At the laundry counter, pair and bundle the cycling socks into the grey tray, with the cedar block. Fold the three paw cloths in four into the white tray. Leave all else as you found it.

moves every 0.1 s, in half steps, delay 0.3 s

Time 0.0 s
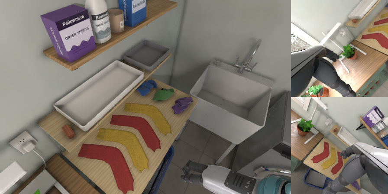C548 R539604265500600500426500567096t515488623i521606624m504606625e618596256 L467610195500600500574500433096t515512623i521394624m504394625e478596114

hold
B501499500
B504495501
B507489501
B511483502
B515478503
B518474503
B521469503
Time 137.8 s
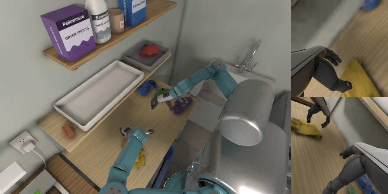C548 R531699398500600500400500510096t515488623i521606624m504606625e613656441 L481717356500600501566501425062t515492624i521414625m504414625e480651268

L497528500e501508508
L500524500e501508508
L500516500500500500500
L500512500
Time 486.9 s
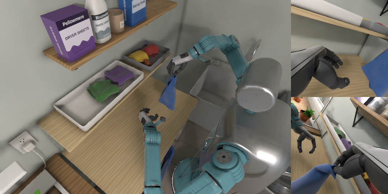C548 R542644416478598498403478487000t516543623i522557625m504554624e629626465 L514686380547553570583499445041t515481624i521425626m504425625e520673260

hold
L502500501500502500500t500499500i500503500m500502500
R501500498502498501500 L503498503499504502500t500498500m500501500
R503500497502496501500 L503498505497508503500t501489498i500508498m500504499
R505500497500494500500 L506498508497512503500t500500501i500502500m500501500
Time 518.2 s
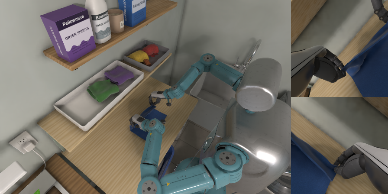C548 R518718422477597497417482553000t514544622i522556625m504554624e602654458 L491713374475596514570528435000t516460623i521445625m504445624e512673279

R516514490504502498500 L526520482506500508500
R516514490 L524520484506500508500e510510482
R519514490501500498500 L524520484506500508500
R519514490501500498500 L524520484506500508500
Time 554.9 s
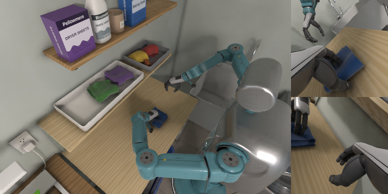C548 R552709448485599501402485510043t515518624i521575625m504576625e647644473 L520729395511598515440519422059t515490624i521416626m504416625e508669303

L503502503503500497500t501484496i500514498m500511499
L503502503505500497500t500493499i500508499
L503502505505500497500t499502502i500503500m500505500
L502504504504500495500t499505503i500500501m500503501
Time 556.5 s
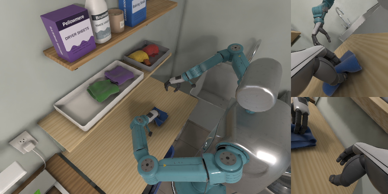C548 R551709448485599501402485510043t515518624i521575625m504576625e647644473 L523729398525591533444541428014t516465623i521436624m504435624e511680300

L502502501504500498500t501485494i499512496m500507498
Lt501484494i499513496
L502504501
Li500514496m501507498
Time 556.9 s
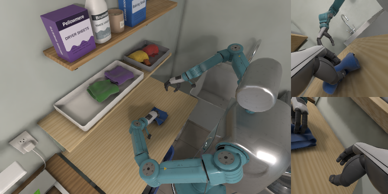C548 R551709448485599501402485510043t515518624i521575625m504576625e647644473 L523729399532585541448552433007t517460621i521438624m504438624e513685299

Lt501483493m501508497
Li499515495
Lm500508497
hold
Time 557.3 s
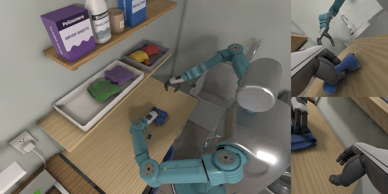C548 R551709448485599502402485510043t515518624i521575625m504576625e647644473 L524729399532585542448553433006t517460622i521438625m504438625e513686299

Lm500508497
Lt501482493
hold
L500500500
L500498500m500509497
L499498502i500516494
L500492503
L502484501498498499500t502481492
L500476500
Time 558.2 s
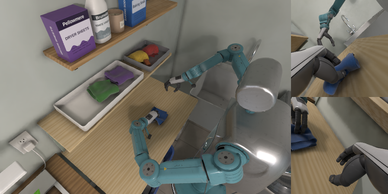C548 R551709448485599501402485510043t515518624i521575625m504576625e647644473 L524729399532585542448553433006t516459622i520438625m504439625e513686299

L498470499501496498500
L498466499501496498500
L498464496500494500500
L495460493500492500500
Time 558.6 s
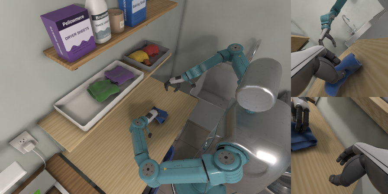C548 R551709448485599501402485510043t515518624i521575625m504576625e647644473 L524725399532585542449553432006t517460622i521438625m504439625e513684298

L494458492500490500500
L493458489501490498500e492470475
L493458486501488498500m501509496
L492460485501486498500
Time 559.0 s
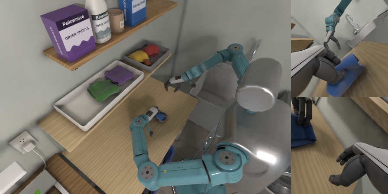C548 R551709448485599501402485510043t515518624i521575625m504576625e647644473 L523717398530585544453553429006t516460622i521438625m504439625e511680295

L492462485501486498500
L492464485501488498500
L492470485501490498500
L493478489501492498500
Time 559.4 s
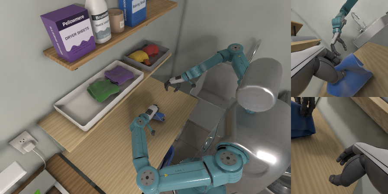C548 R551709448485599501402485510043t515518624i521575625m504576625e647644473 L521708396526584547460553426006t516460622i521438625m504439625e510674288

L497488495500494500500
L497494497
hold
hold
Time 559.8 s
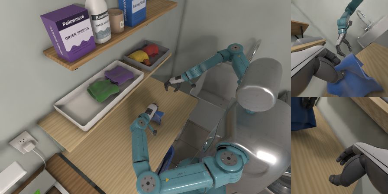C548 R551709448485599501402485510043t515518624i521575625m504576625e647644473 L519702393523584549466554423006t516460622i521438625m504439625e510671283

hold
hold
hold
hold
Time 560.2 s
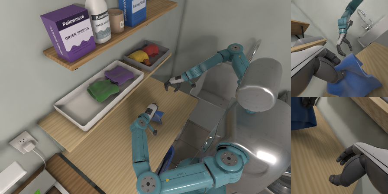C548 R551709448485599501402485510043t515518624i521575625m504576625e647644473 L519702393522584549466554423006t516460622i521438625m504439625e510670282

hold
L500496497503498500500
L498490496503494500500
L495480490503490500500
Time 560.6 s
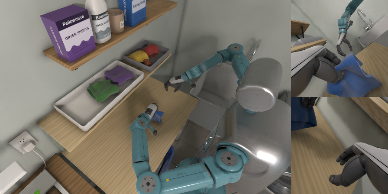C548 R551709448485599501402485510043t515518624i521575625m504576625e647644473 L519702393522584549466554423006t516460622i521438625m504439625e510670282

L492472485503488500500
L488464480503484500500
L485456477504480498500
L484450473506476500500e510456454
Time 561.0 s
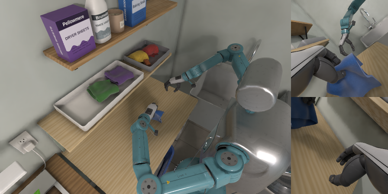C548 R551709448485599501402485510043t515518624i521575625m504576625e647644473 L518699392520583552470555422006t516460622i521438625m504439625e510669280

L482446469506474500500
L479444466506474500500
L479446466506474500500
L477448465503474500500t503481492
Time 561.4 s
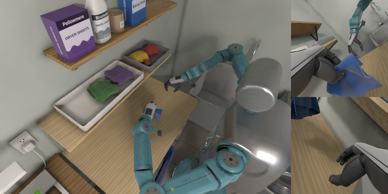C548 R551709448485599501402485510043t515518624i521575625m504576625e647644473 L515689386511581557483558420006t515460622i521439625m504439625e512662271

L477448465503472500500
L477448465503472500500
L479448466506474500500
L479448466506474500500
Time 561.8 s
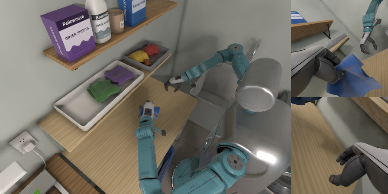C548 R551709448485599501402485510043t515518624i521575625m504576625e647644473 L509677379500580560499560420006t514460622i521439625m504439625e517651261

L476446466503472500500
L474446465503472500500
L474448465506472500500
L474448465506474502500
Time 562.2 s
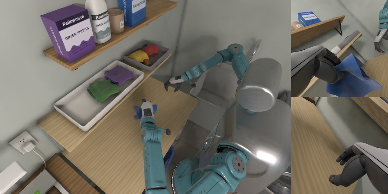C548 R551709448485599501402485510043t515518624i521575625m504576625e647644473 L504666372487577562514563424006t514460622i521439625m505439626e522646253

L473448464506474502500
L470448464504476501500
L470450464504476501500
L469452463505476504500
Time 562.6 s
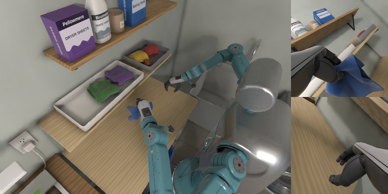C548 R551709448485599501402485510043t515518624i521575625m504576625e647644473 L498654364474575561529566431006t513460622i521439625m505438626e527647248

L469450463506476505500
L467450462505476504500
L466450463505478504500
L464452465505478504500
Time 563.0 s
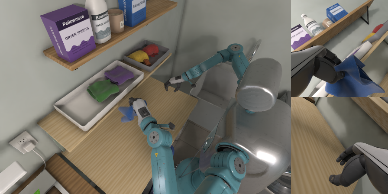C548 R551709448485599501402485510043t515518624i521575625m504576625e647644473 L491643356462572558539569439006t512460622i521440625m505438626e529647245

L464452465506478505500
L461454469506478505500e502488501
L458456475506480505500e498482506
L453458481506482508500
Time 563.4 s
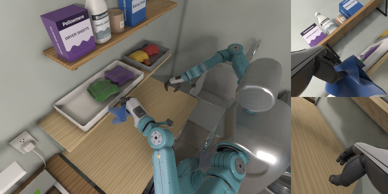C548 R551709448485599501402485510043t515518624i521575625m504576625e647644473 L483633348451569553547572449006t512459622i521440625m505438626e530647244

L448462487506482508500
L447468494506484508500
L448474503506488508500
L447482510506492508500
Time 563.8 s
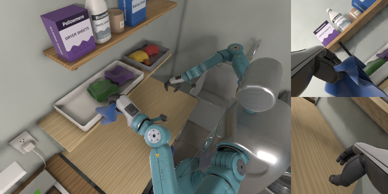C548 R552709448485599502402485510043t515518624i521575625m504576625e647644473 L473623343441564549550577459006t511459622i521440625m505438626e530644245

L449488514506494508500t507481492i499515495
L452496520505496507500
L455502525503498505500m500511495
L457506526503498505500t507480492i499515494e482490527
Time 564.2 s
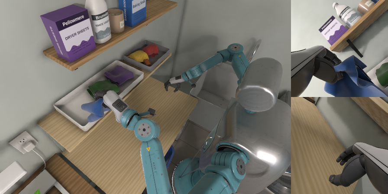C548 R552709448485599502402485510043t515518624i521575625m504576625e647644473 L461618343434559546549581467005t511459622i521440625m505438626e526641249

L458508528e484486528
L461508527502500504500
L462510526m500512495
L462510523
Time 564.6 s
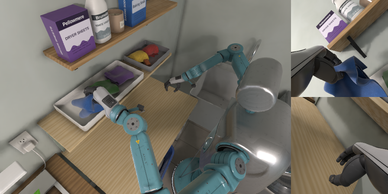C548 R551709448485599502402485510043t515518624i521575625m504576625e647644473 L451618349431555547546583470005t511459622i521440625m505438626e522639255

L464510524502500501500
L466510524
L466508521
L466506521502498501500
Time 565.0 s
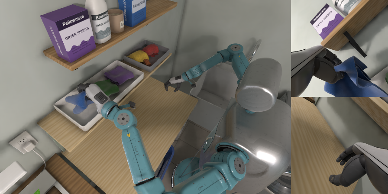C548 R551709448485599502402485510043t515518624i521575625m504576625e647644473 L443620354430554547545584470005t511459622i521440625m504438626e519637261

L468504522
L469504521500500500500
L470502519
L472502518
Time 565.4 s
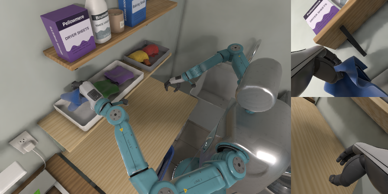C548 R551709448485599502402485510043t515518624i521575625m504576625e647644473 L436622359430554547545584471005t511459622i521440625m504438626e515637268

L476500516500500500500e494490526
L481500513
L485498511
L489502507
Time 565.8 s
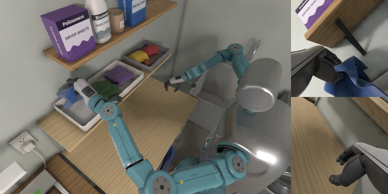C548 R551709448485599502402485510043t515518624i521575625m504576625e647644473 L429623363430554547545584470005t511459622i521440625m504438626e513637274

L492500504
hold
hold
hold
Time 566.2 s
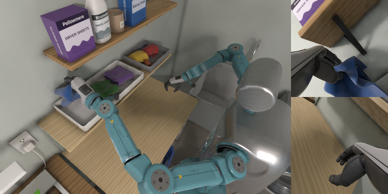C548 R551709448485599501402485510043t515518624i521575625m504576625e647644473 L426623366430554547545584470005t511459622i521440625m504438626e512635278

hold
hold
hold
hold
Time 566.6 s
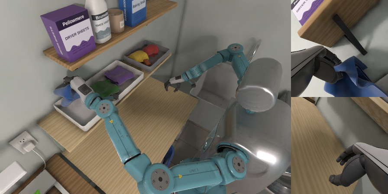C548 R551709448485599501402485510043t515518624i521575625m504576625e647644473 L426623366430554547545584470005t511459622i521440625m504438626e512635279

hold
L502502501497500497500
L503506500497498495500
L507510498495498490500
L508518496490500487500
L510520495489500485500
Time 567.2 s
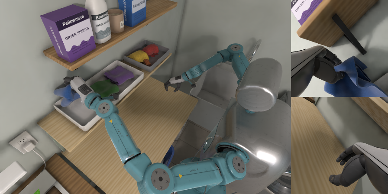C548 R551709448485599501402485510043t515518624i521575625m504576625e647644473 L426623366431555546546583469005t511459622i521440625m504438626e512635279

L512524495489500482500
L514524493487500481500
L512524492487500481500t507479491e510478498
L512524492489500482500e508480499
